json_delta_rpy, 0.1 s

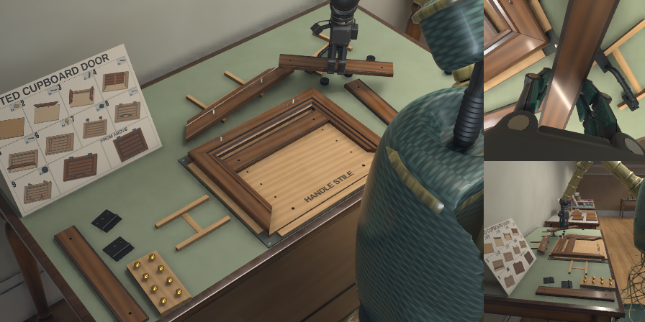R 725 -384 90, 1 -1 -100, 71 -70 1, 56. Base. Camera -433 893 1361, 56 -44 -70, -62 -79 1

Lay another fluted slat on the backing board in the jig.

{"arm": {"position": {"x": -12.5, "y": 21.9, "z": -0.6}, "rotation": {"roll": 0.1, "pitch": 0.0, "yaw": 3.1}, "grip": 0.40}}
